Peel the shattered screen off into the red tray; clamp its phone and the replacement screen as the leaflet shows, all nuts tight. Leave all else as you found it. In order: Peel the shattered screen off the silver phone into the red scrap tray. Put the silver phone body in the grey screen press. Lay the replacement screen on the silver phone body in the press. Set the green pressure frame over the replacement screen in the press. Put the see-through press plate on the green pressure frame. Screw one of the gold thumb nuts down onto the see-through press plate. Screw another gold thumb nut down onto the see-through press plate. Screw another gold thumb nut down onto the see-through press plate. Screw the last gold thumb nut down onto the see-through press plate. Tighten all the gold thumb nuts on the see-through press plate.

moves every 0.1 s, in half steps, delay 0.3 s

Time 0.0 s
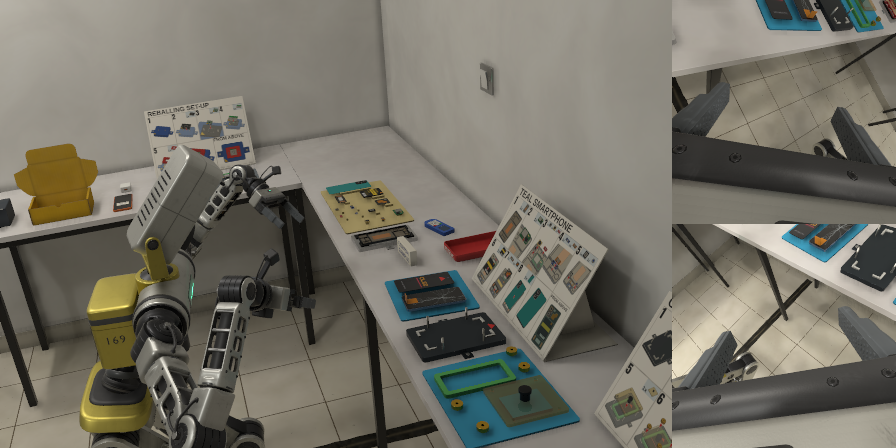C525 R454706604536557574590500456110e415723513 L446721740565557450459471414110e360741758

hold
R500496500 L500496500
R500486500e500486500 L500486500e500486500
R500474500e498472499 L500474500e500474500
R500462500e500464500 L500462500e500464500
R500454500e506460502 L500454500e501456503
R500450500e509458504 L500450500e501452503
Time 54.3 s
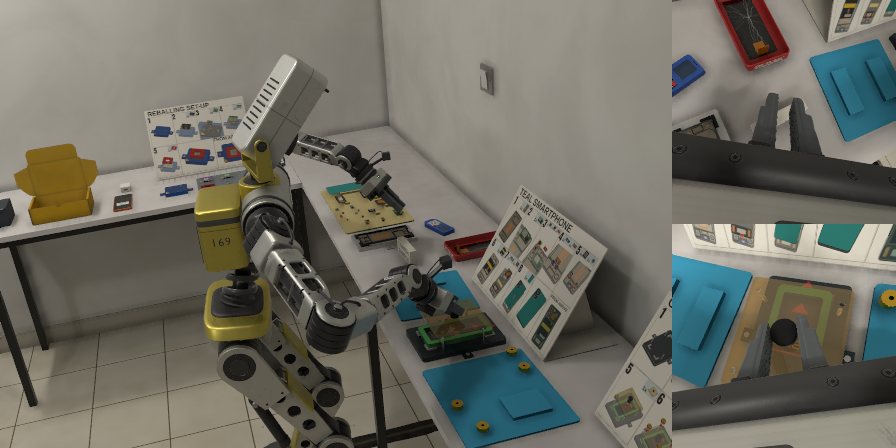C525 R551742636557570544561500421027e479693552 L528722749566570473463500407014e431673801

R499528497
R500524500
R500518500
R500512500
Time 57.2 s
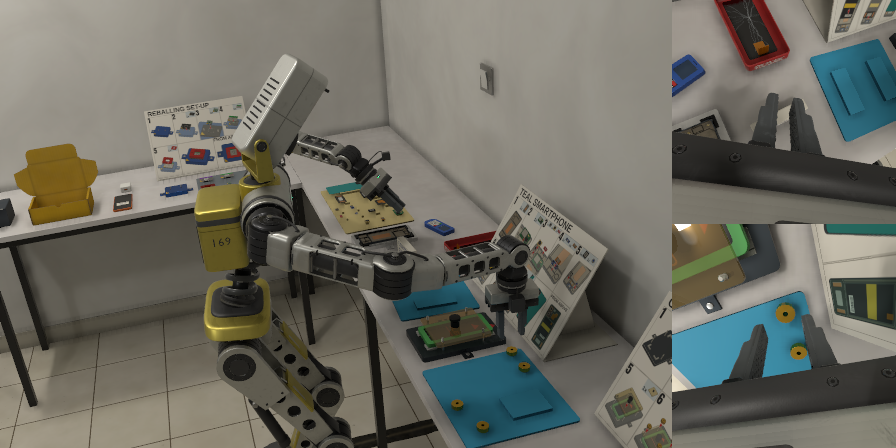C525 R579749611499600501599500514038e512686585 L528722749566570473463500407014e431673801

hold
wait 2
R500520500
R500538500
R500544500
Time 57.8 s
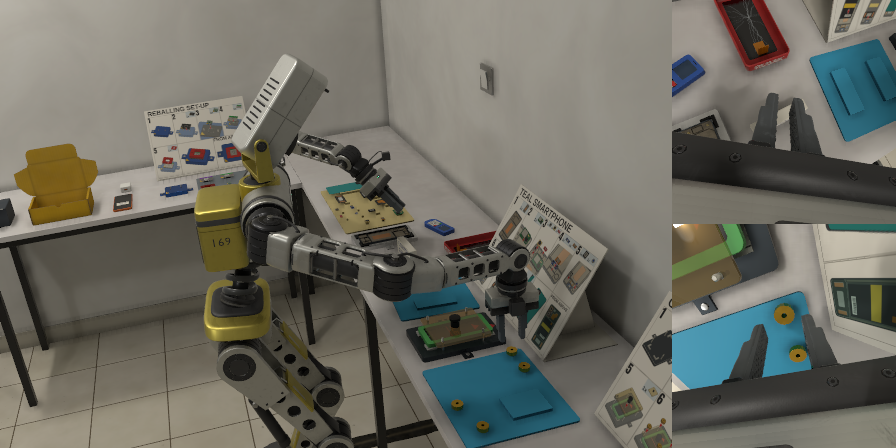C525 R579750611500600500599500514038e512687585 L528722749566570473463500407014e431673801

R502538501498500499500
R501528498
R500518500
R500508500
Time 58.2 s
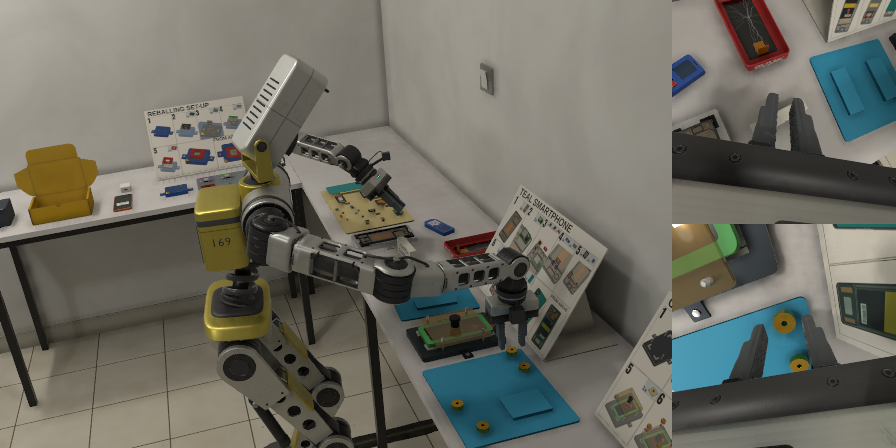C525 R579757611500600500599500514038e512690587 L528722749566570473463500407014e431673801

hold
hold
R500500500500500500481
hold
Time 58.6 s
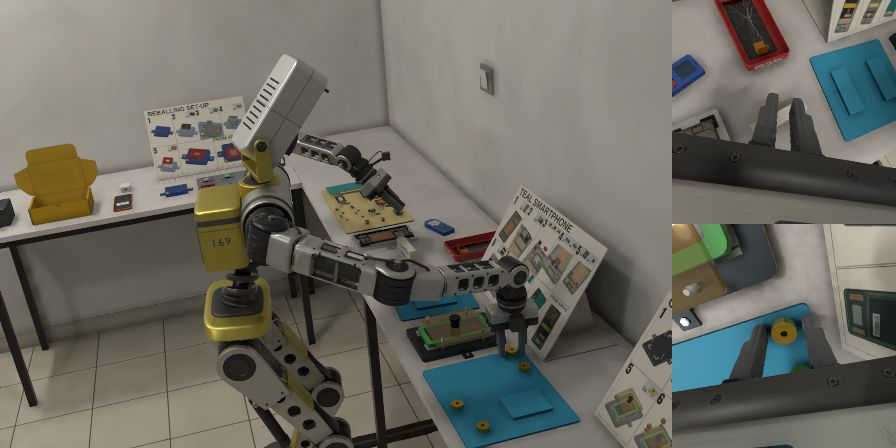C525 R579760611500600499599500514038e512691588 L528722749566570473463500407014e431673801

hold
hold
hold
R500500500500500500493
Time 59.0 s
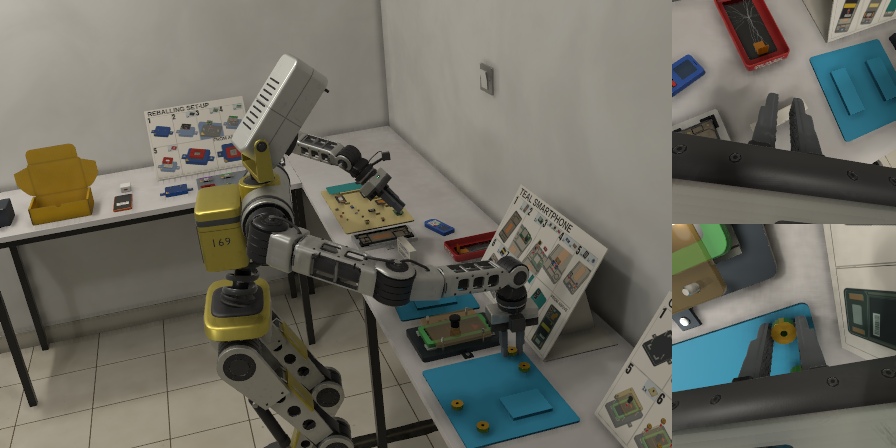C525 R579760611500600499599500514025e512691588 L528722749566570473463500407014e431673801

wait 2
R500476500
R499450502
R495424507
R484414513
R462432534e490466470
R442466552501500503500
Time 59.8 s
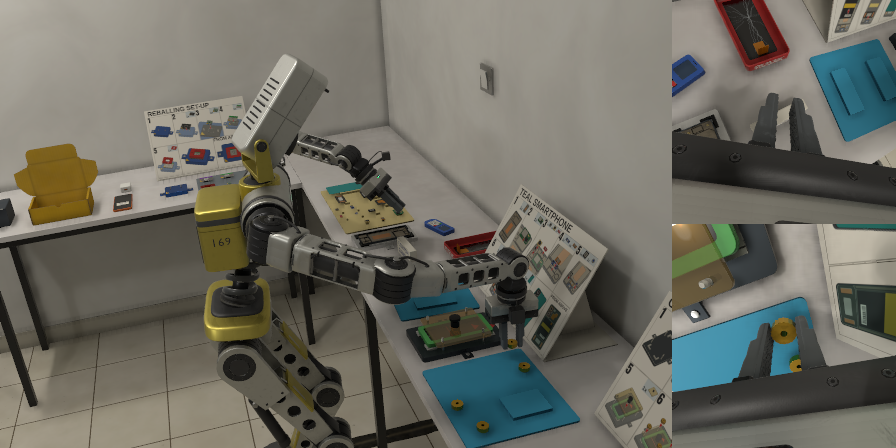C525 R579751612500600499599500514025e512687585 L528722749566570473463500407014e431673801

R441498554
R454518544
R472530526
R489530511
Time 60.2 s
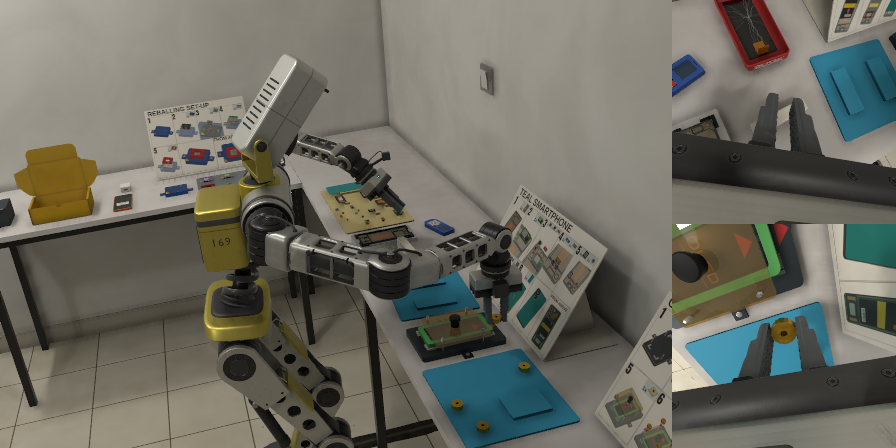C525 R567742622500600500599500514025e510683580 L528722749566570473463500407014e431673801

R497520503
R499508502
hold
R500500500
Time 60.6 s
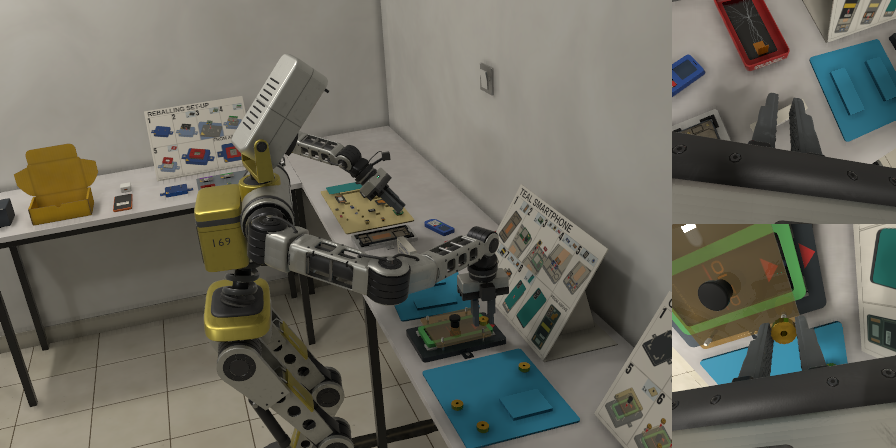C525 R565747625499600500599501514025e510686579 L528722749566570473463500407014e431673801

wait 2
R501508498
R501514498500508500500
R500512500500548500500
R500508500500592500500
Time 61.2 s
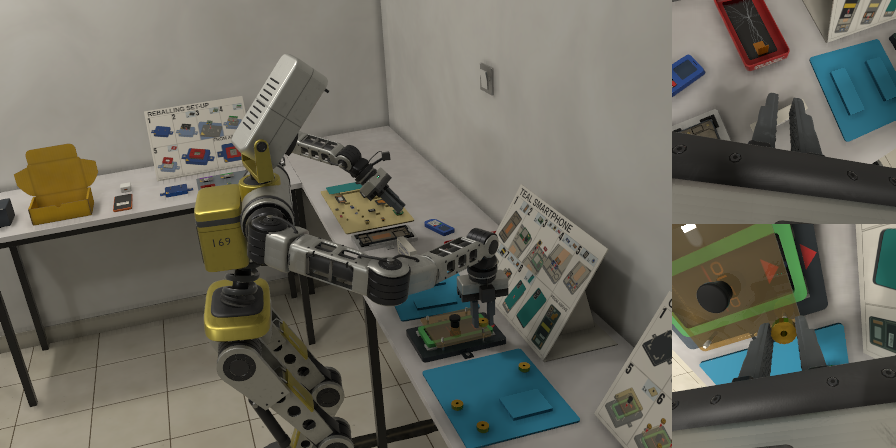C525 R565748625500600500599500514025e509686579 L528722749566570473463500407014e431673801

R500506500500612500500
R500504500500614500500
R500502500500614500500
R500504500500616500500
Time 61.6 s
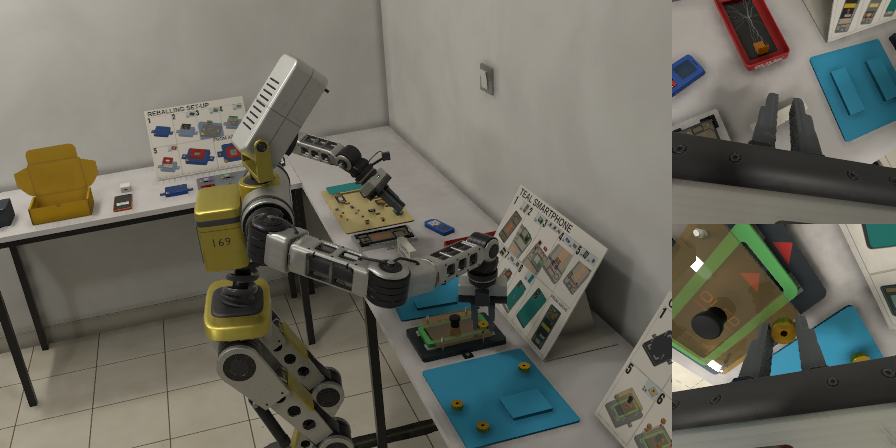C525 R565750625499600500586501448025e509688580 L528722749566570473463500407014e431673801

R501504498498616499500
R501502498498616499500
R501502498500616500500
R501502498500618500500
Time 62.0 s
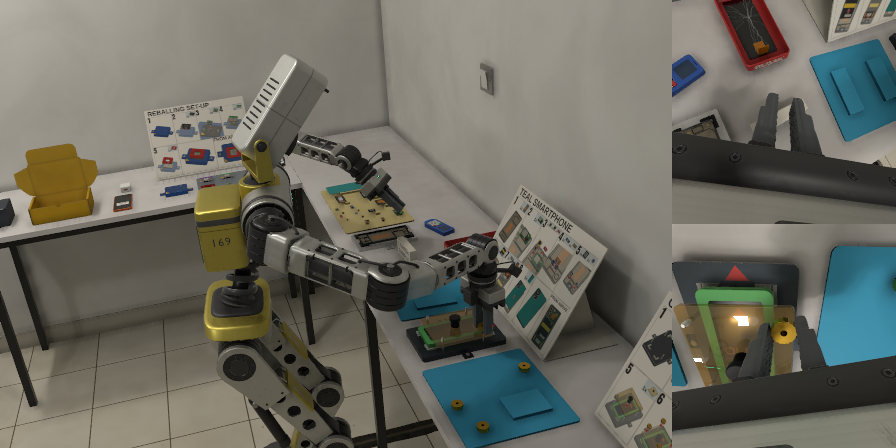C525 R565751625500600500527500404025e509689580 L528722749566570473463500407014e431673801

R501502498500618500500
R501502498500608500500
R501502498500568500500e502498501
hold
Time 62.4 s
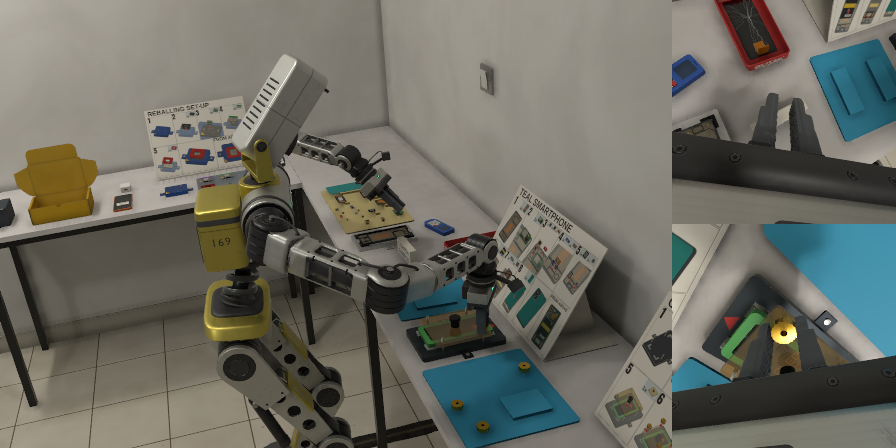C525 R565751625500600500435501424025e508691580 L528722749566570473463500407014e431673801

R501502498500504500500
hold
R501502498500500500511
hold
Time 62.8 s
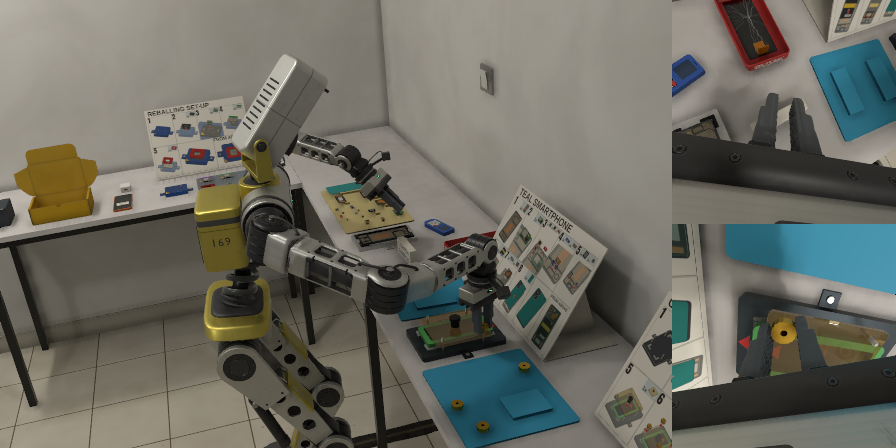C525 R565751625500600500421501438025e509691580 L528722749566570473463500407014e431673801

hold
R500500500500500500500
hold
hold
R502502484
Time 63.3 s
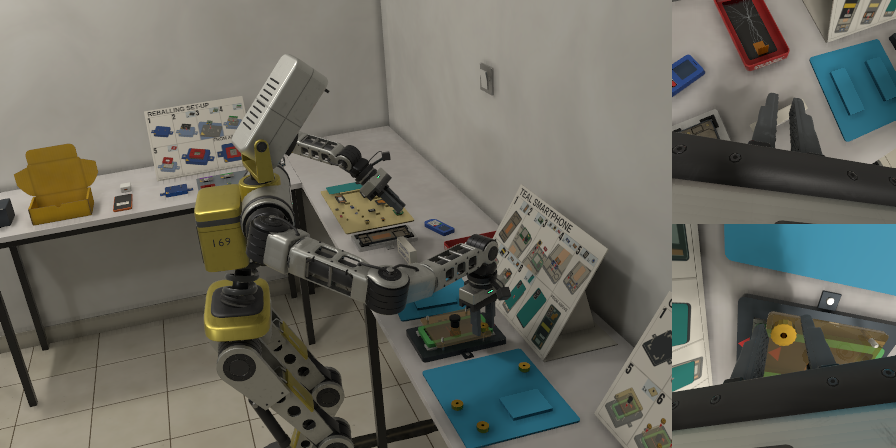C525 R565751624500600500421500439036e508691580 L528722749566570473463500407014e431673801

R504504469
R495504464
R484502465
R470502473
R461502489
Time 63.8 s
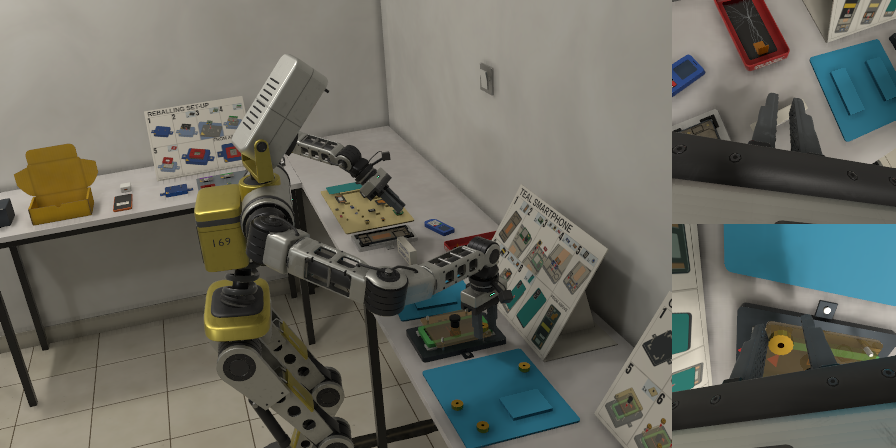C525 R566751619501600500421501439038e507691577 L528722750566571473463500407014e431673801

R465502507
R469502524
R475502535
R481502537
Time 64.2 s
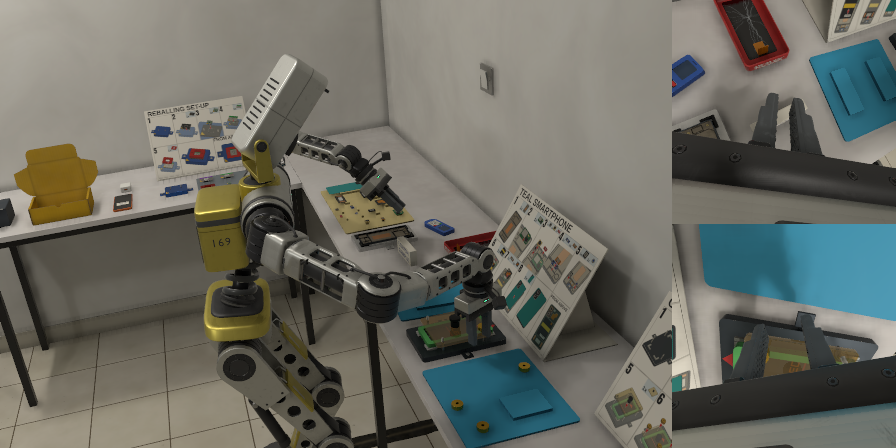C525 R559751616501600500421501439036e503690571 L528722749566570473462500407014e431673801

R496500537
R514500536
R529500529
R538500513
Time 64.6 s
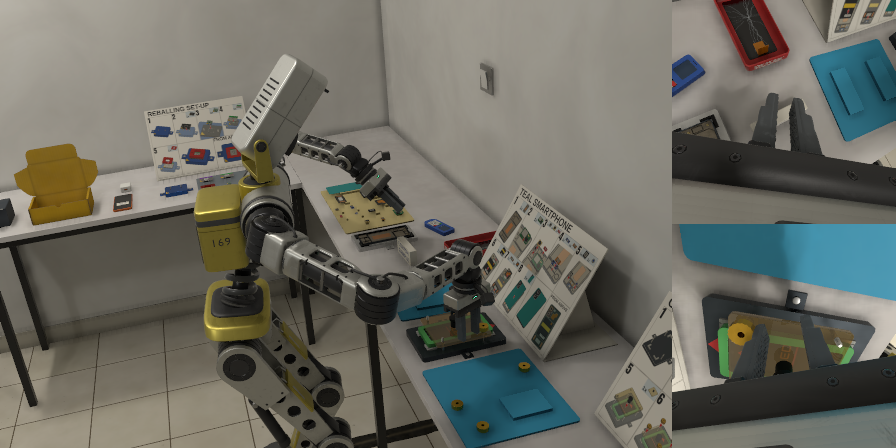C525 R555751622500600500421500439034e504691573 L528722749566570473463500407014e431673801

R537500493
R534500475
R527500466
R519500464
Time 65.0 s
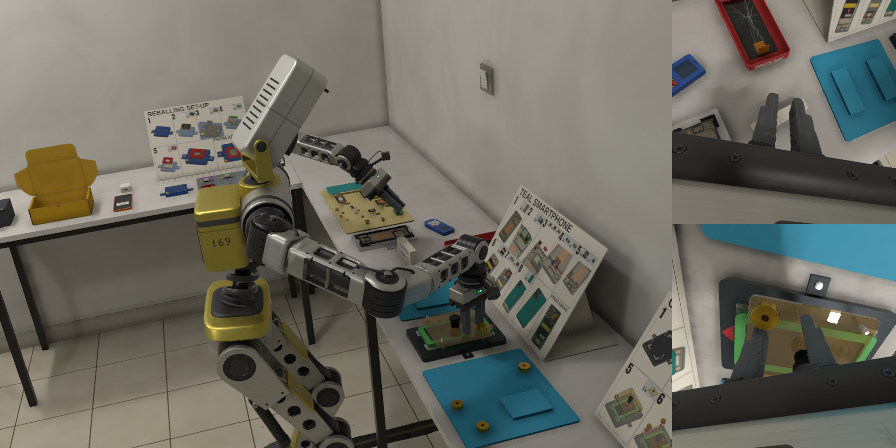C525 R561752627500600501422500438037e508692578 L528722750566570473463500407014e431673801

R503500465
R486500464
R470500473
R461500489
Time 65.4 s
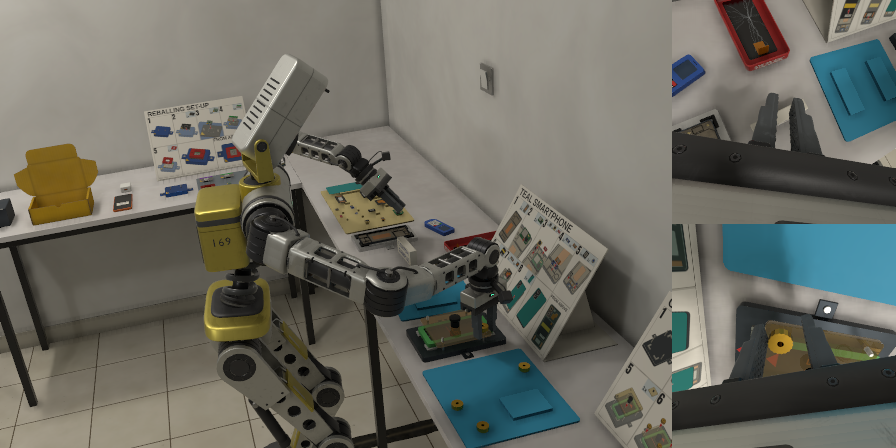C525 R566752620501600501421501439038e507691577 L528722750566571473463500407014e431673801

R467500508
R471500525
R475500535
R481500537
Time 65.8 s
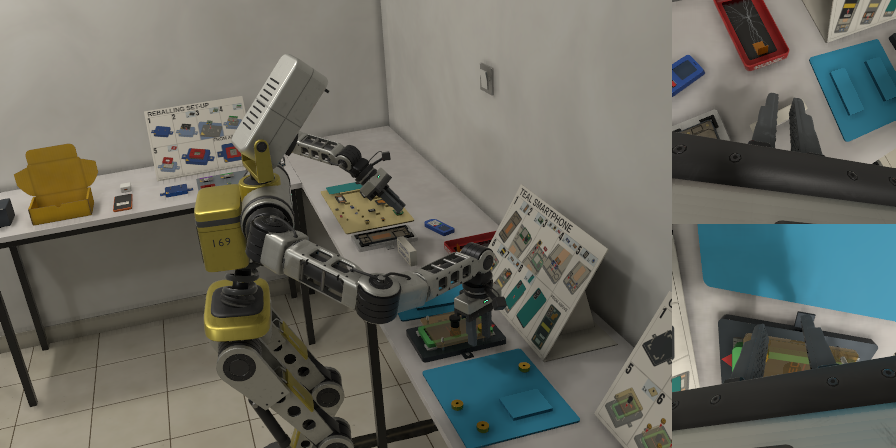C525 R559752616501600500421501439036e503691571 L528722749566570473462500407014e431673801

R496498537
R514498536
R530498527
R538498513
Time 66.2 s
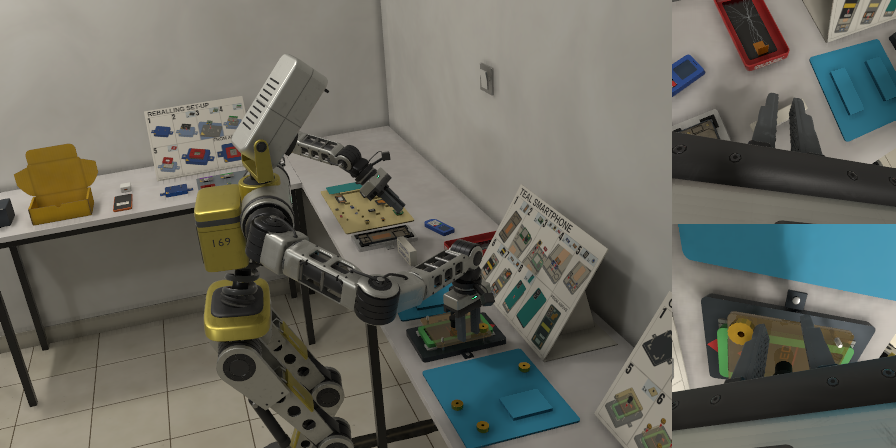C525 R555752622500600500421500439035e504692573 L528722749566570473463500407014e431673801

R539498494
R536498476
R528498464
R519498464
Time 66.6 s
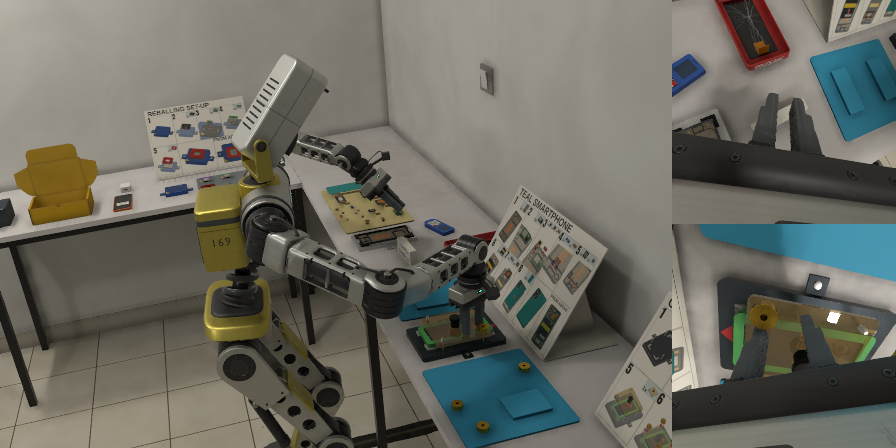C525 R561752627500600501422500438037e507692578 L528722750566570473463500407014e431673801

R503500465
R487500462
R469500470
R460500486
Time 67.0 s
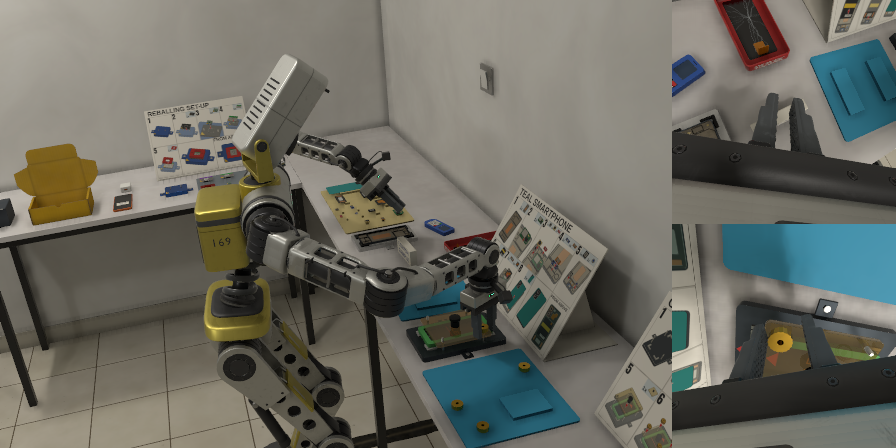C525 R566752620501600501421501438039e507691577 L528722750566571473463500407014e431673801

R467500506
R471500525
R475500535
R481500536
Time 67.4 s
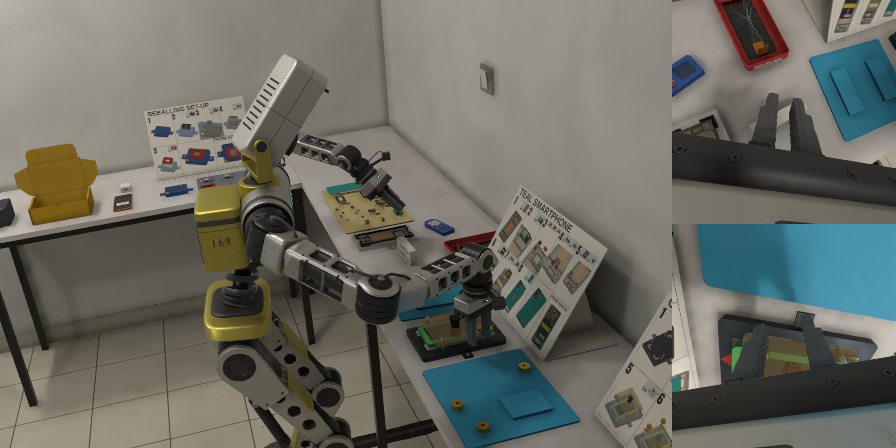C525 R559752616501600500421500439036e503691571 L528722749566570473462500407014e431673801

R496500537
R514500536
R529500529
R538500513
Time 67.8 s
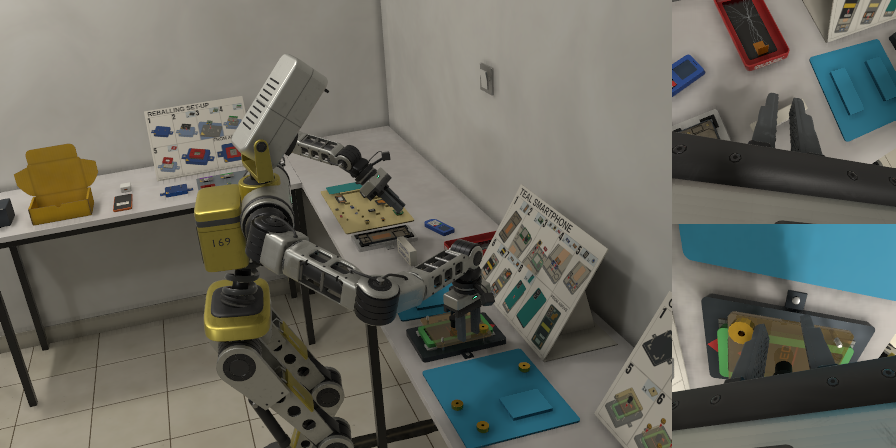C525 R555752622500600500421500439034e503692573 L528722749566570473463500407014e431673801

R537500493
R533498477
R520498478
hold
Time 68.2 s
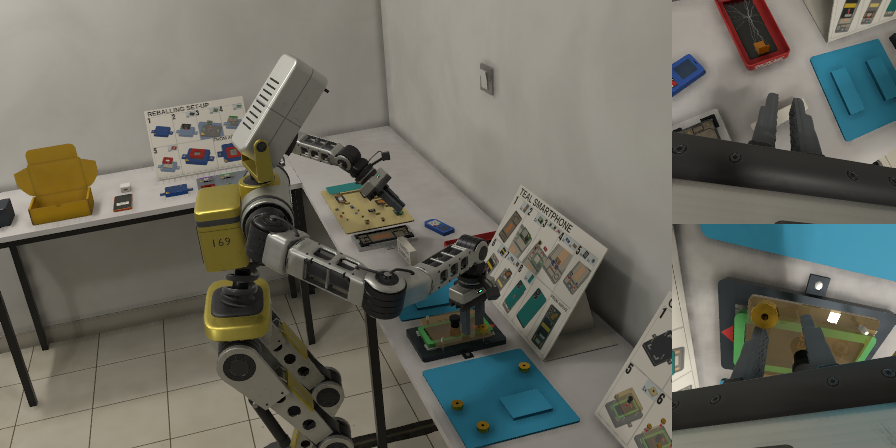C525 R561752627500600501422500438037e507692578 L528722750566570473463500407014e431673801

hold
hold
R509500482
R515500469
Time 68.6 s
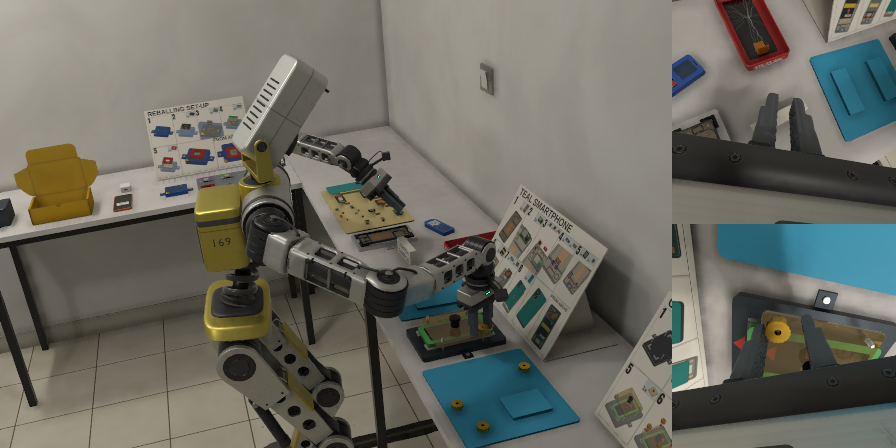C525 R563752624500600501421501438037e507692578 L528722749566570473463500407014e431673801

R504500463
R489496463
R485478472
R494456487499496502500
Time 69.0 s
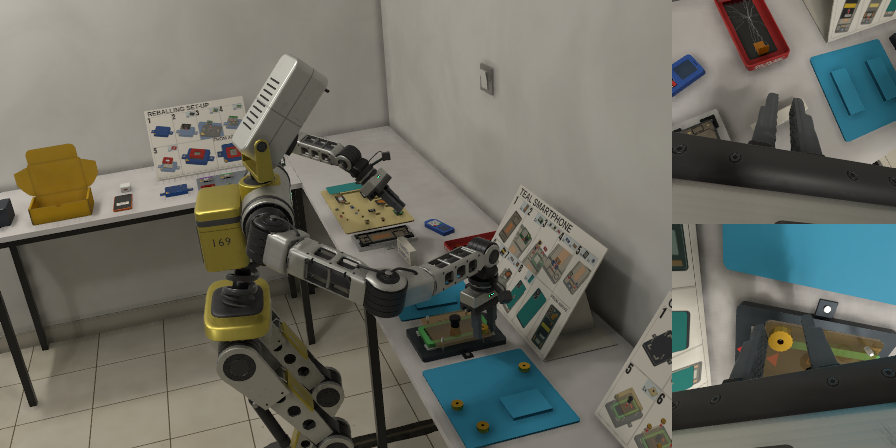C525 R566752620501600501421501439039e507691577 L528722750566571473463500407014e431673801

R512456486500484500500
R523472475499468502500
R540484456499440502500
R552492441500416500500
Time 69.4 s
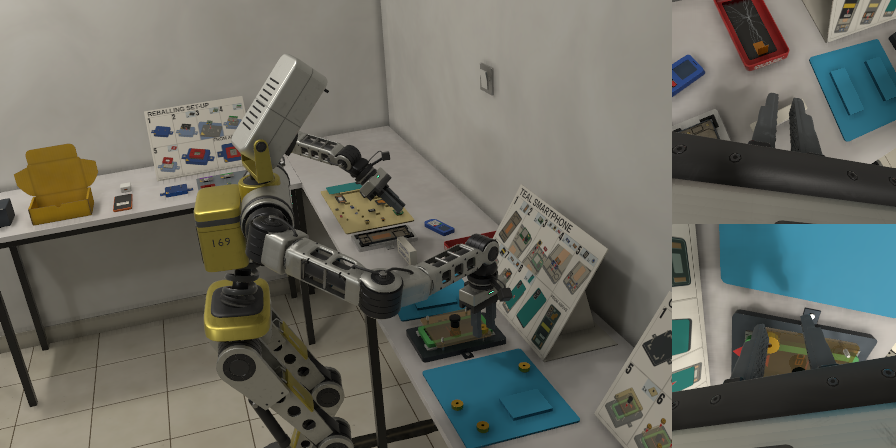C525 R565745615501600500424501435036e505688574 L528722749566570473463500407014e431673801

R556500436501408498500
R555504438501410498500
R547514448498424499500
R535524460498442499500
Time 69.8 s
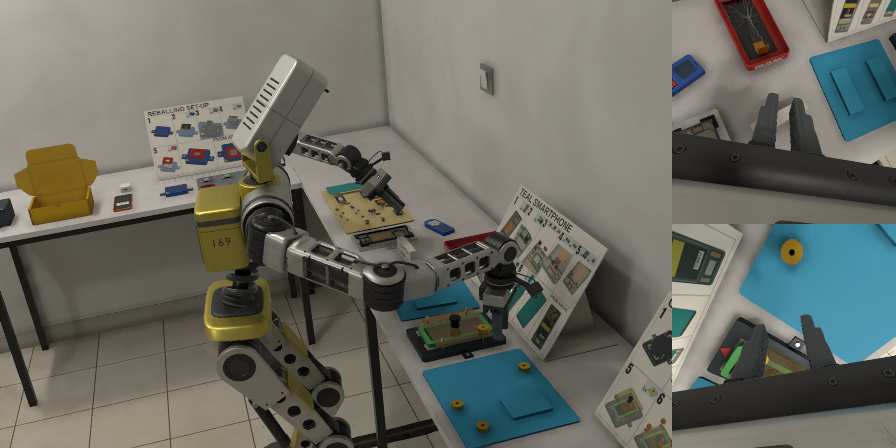C525 R575743604500600501470501405036e508686577 L528722749566570473463500407014e431673801

R520530478499466497500
R508528490
R503518499
R502508501500500500500
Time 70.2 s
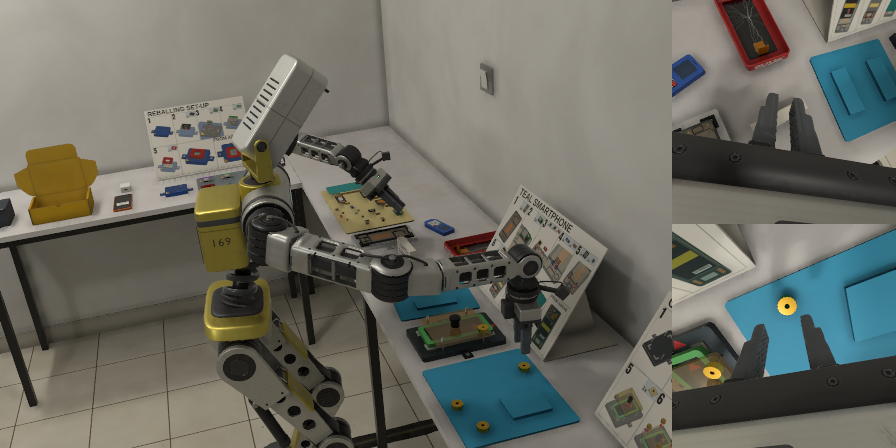C525 R582747595500600500513501401036e512686583 L528722749566570473463500407014e431673801

hold
hold
hold
R500520500
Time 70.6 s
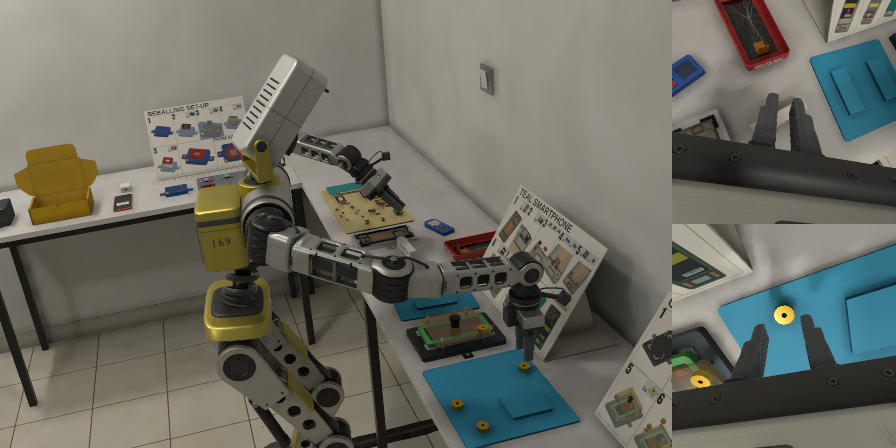C525 R583750595500600500514500401036e512687584 L528722749566570473463500407014e431673801

R498538499498500499500
R497544501
R499538502
R502528501
R502518501
